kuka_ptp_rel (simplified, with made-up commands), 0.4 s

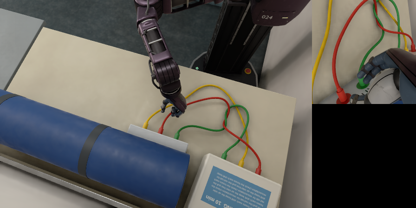R joints 87 75 -82 98 93 -73 -78, 487 -367 152, 39 -42 -82, 3 89 -45, 26, tips 13 20 104, 20 59 105, 5 59 105, -8 34 55, -18 33 50. Torso joints 652. Base. Camera 699 -355 898, -30 -7 -95, -9 99 -5

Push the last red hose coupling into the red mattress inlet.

PTP_REL {A1 1.15, A2 2.29, A3 1.34, A4 4.15, A5 0.57, A6 -2.13, A7 2.16}
